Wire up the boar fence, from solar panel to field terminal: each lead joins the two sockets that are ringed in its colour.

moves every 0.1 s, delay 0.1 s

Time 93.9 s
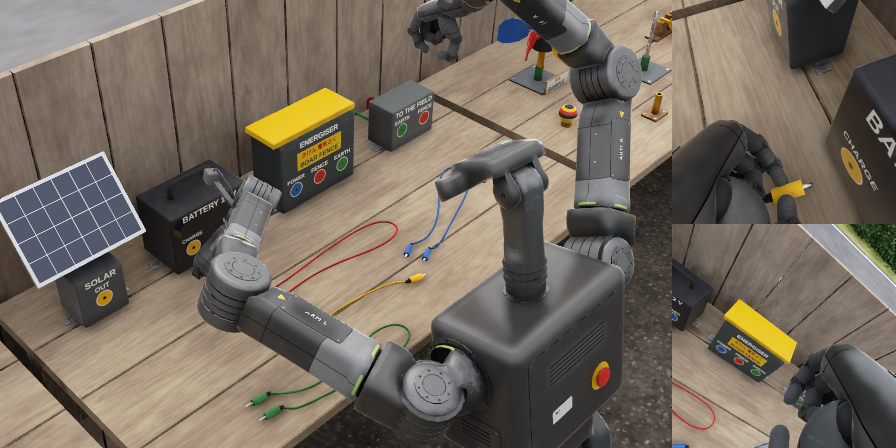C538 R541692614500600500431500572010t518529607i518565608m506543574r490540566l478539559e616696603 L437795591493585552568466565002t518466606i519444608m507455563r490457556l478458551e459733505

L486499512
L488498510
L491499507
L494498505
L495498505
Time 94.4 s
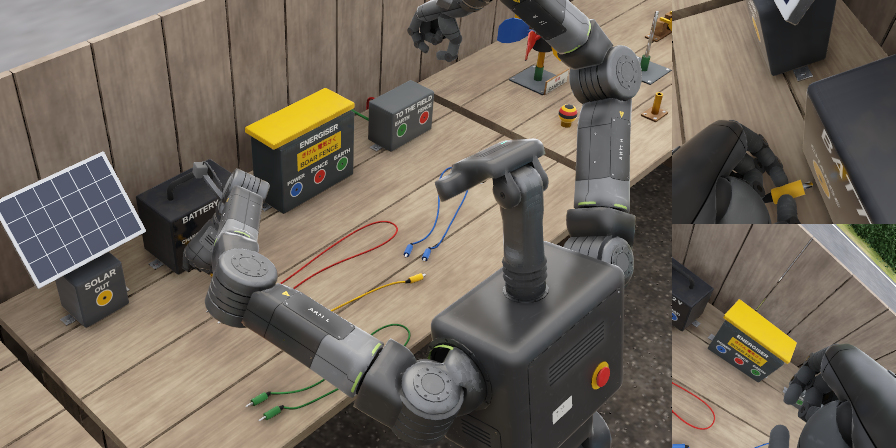C538 R541692614500600500431500572010t518529607i518565608m506543574r490540566l478539559e616696603 L432795596493585552568466565002t518466606i519444608m507455563r490457556l478458551e461736510

L496498504
L496499504
L497499502
Li501505497
L499499501t502494497i501506497
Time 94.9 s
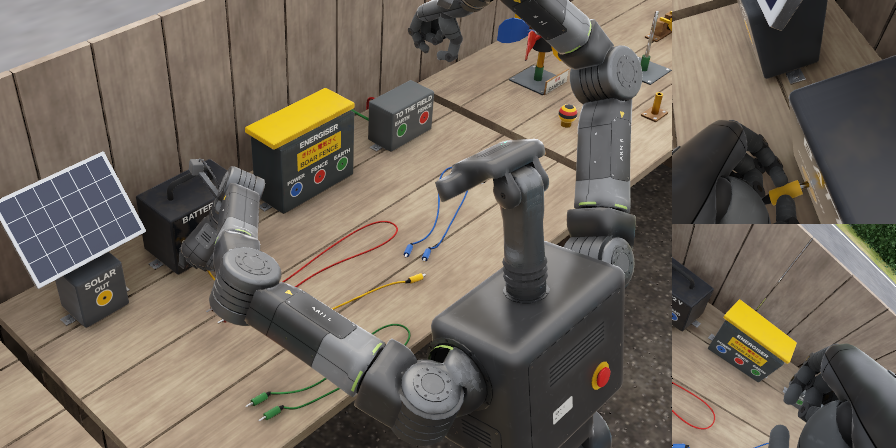C538 R541692614500600500431500572010t518529607i518565608m506543574r490540566l478539559e616696603 L430795598493585552568466565002t517466606i519444608m507455563r490457556l478458551e462737513

Lt502493496i501507496
Lt502492496i501508496
Lt502491496i501509495
Lt503488494i503512493
L498498501t504480488i505519487m500500501r500501501l501501501
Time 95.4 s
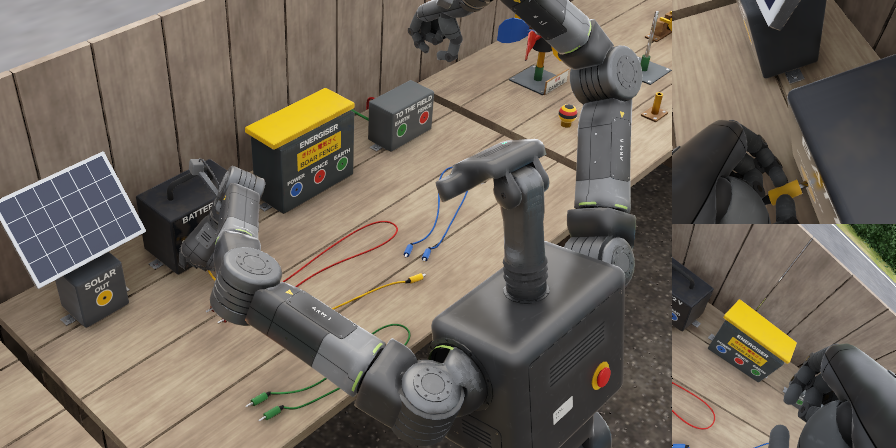C538 R541692614500600500431500572010t518529607i518565608m506543574r490540566l478539559e616696603 L430795598493585552568466565001t517465606i518444608m507455563r490457556l478458551e462737513

L497498502499499499500t505475483i506523482
L496498503499499498500i506524481r500500499
L495497504499499498500t505474483r500499499l500499500
L495497504499499499500m500500499
L494497505500498500500t505475482
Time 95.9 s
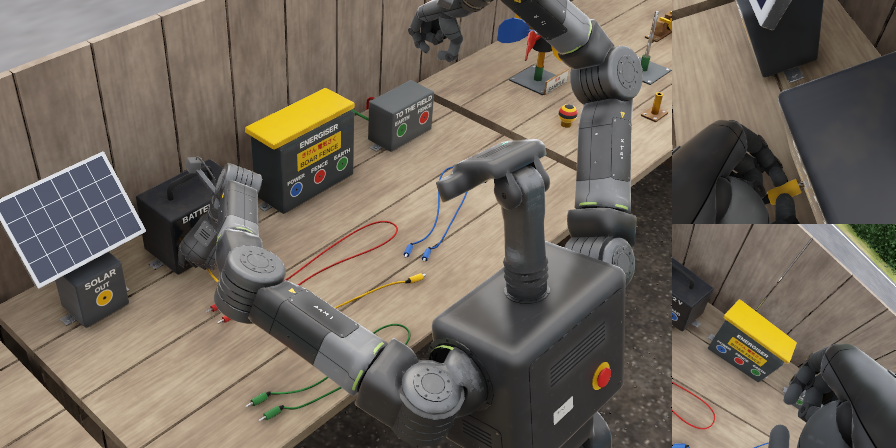C538 R541692614500600500431500572010t518529607i518565608m506543574r490540566l478539559e616696603 L430795599494586550567466566000t517465606i518444608m507455564r490457556l478459551e463738515

L494497505500498500500
L493497506
L494498505500501501500
L495498503501503501500e502496500
L496498501502503501500e499495497
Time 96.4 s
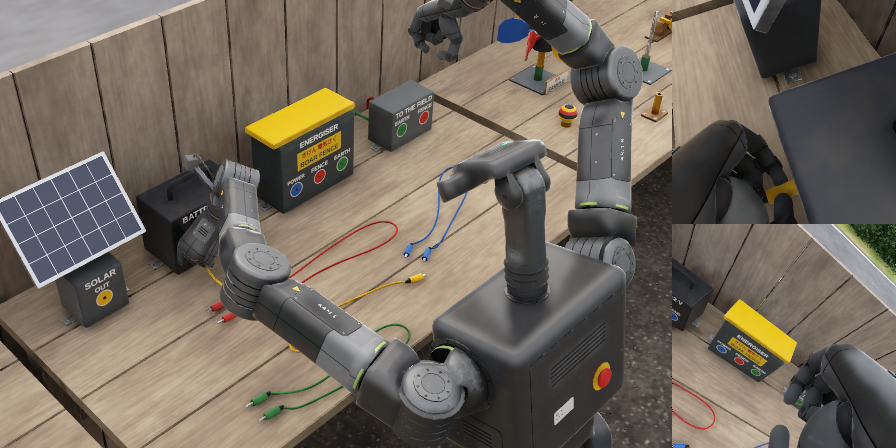C538 R541692614500600500431500572010t518529607i518565608m506543574r490540566l478539559e616696603 L429795600494587549566466568000t516464606i518443609m507455563r490457556l478458551e465739518

L498498499502502501500e497495495
L499498497501501501500e496499494
L500498496500501501500
hold
L500498497
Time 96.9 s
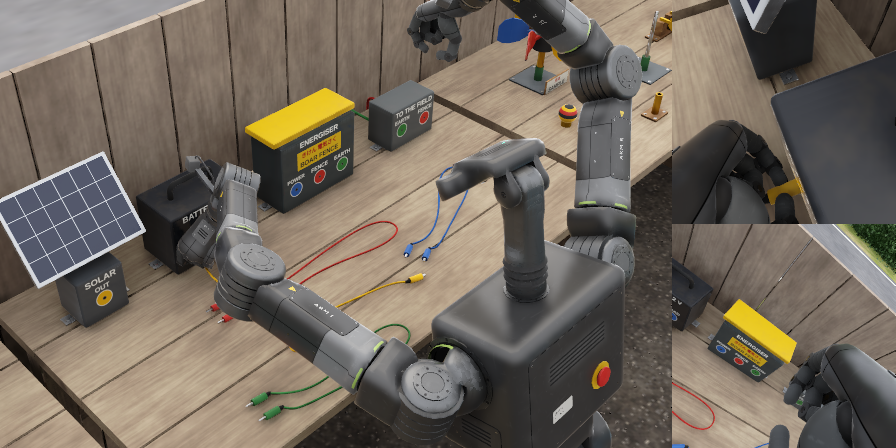C538 R541693614500600500431500572010t518529607i518565608m506543574r490540566l478539559e616696603 L429795600495586551568466565000t517464606i518443609m507455563r490457556l478458551e464737515

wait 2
Lt503480487i505520486
L500497497t501493496i502508496
L500498497t500501500i500499500
L500498498t500501500
Lt500502500i499498500
